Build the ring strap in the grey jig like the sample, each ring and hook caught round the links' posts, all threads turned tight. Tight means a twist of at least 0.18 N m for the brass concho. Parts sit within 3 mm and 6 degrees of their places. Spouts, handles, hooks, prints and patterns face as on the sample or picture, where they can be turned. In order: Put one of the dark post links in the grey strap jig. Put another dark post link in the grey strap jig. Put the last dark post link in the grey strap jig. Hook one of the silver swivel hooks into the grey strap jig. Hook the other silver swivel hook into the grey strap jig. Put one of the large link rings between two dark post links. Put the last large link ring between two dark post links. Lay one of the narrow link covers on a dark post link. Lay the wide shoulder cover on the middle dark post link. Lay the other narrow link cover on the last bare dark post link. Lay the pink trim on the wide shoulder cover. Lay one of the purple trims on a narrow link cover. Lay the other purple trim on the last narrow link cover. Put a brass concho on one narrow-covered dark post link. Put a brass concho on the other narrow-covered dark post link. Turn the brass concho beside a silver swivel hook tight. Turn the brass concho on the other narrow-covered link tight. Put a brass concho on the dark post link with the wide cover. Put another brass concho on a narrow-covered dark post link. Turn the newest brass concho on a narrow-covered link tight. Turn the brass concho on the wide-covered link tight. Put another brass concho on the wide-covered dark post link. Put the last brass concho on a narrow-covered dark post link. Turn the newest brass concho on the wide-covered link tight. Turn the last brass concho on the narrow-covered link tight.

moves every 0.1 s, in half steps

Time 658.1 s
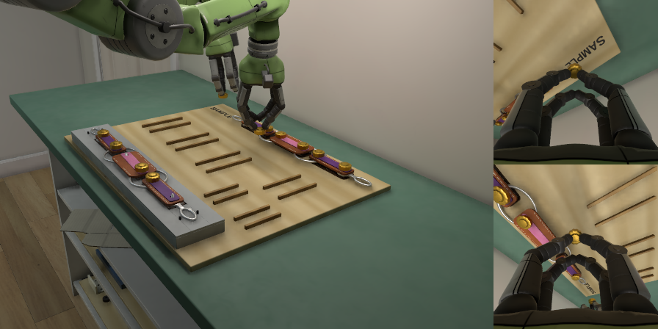C526 R508587489498599513402501482008t518488647i518513648m482505645r482494645e461527421 L489587548521598499508499600008t518509647i518485648m482494645r482505646e417526499

R469480441497446499500 L457480435500446500500
R461494425497430499500 L447494415498430501500
R456498419498424501500 L442498409498424501500
R454502415498420501500 L440500405498420501500
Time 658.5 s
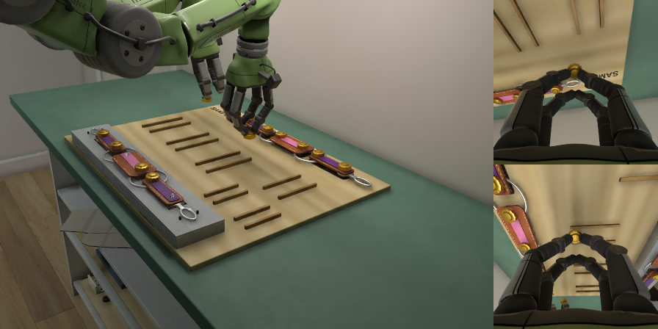C526 R501586477494599510418501443008t518489647i518513648m482505645r482494645e455531411 L480585533520598507466500594008t518509647i518485648m482494645r482505646e406538485

R454502415498420501500 L441502407500420500500
R455502417498420501500 L442502409500420500500
R455500417498420501500 L441502407498418501500
R455500417498420501500 L441502407498418501500
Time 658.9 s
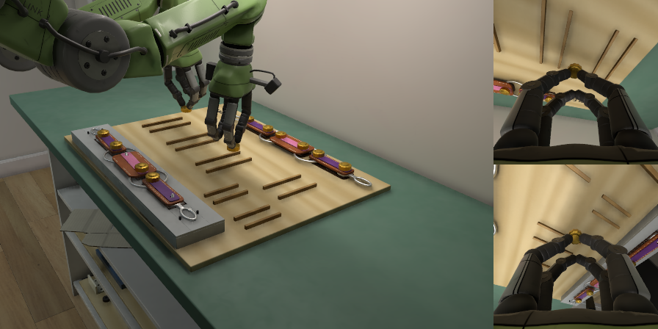C526 R490586457489599504467501405008t518489647i518513648m482505645r482494645e446533399 L467585512512598518416500555008t518509647i518485648m482494645r482505646e393545471

R452502416498420501500e454484447 L441502407498418501500e473510475
R453502418498420501500 L442502409498420501500
R455502417498420501500 L442502409500420500500
R453500418498420501500 L439502408500420500500
